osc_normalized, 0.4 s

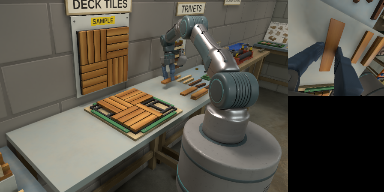R 562 -438 55, -26 -1 -97, -97 -4 26, 34. Base. Camera -194 740 582, 58 -69 -43, -75 -66 5

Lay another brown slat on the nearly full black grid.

[-0.010, 0.557, 0.163, -0.006, 0.012, 0.398, 0.37, 0.000, 0.000, 0.000]
